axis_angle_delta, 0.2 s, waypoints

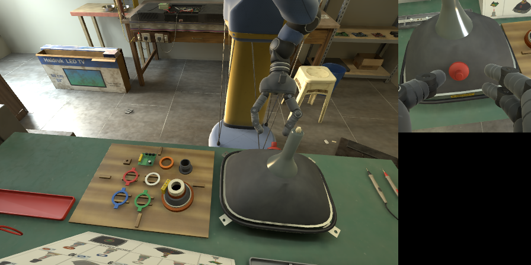R 709 -37 170, 72 -5 -69, -15 -99 -8, 55, tips 0 -40 177, 15 38 179, -15 38 179. Base. Camera 1207 -215 625, -71 -9 -70, -11 99 -1

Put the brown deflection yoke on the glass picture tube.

position: 1.4 -2.8 0.8; rotation: 0.03 0.87 0.48 5.2; gripper: 6.0; thumb: 0.0 -0.2 0.0; index: 0.0 0.3 0.0; middle: 0.0 0.3 0.0
base: 0.0 0.0 0.1
